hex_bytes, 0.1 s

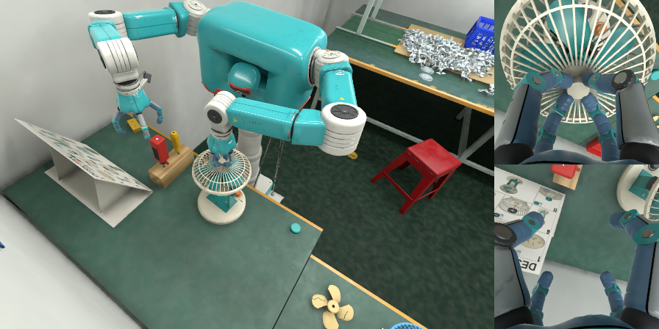R -269 531 552, 0 100 0, 53 0 -85, 89, tips 0 -51 123, 52 0 123, 0 51 123, -51 0 123. L -33 632 517, 0 100 1, 64 -1 77, 17, tips 0 17 121, 15 0 121, 0 -14 121, -16 0 121. Base. Camera 901, 6 78 63, 100 -8 0

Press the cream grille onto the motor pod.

7FC80280280080080049C8008008008008008008008008008008008007FF7FE7C1800800800FA2800800800800800800800800800800800800800800800
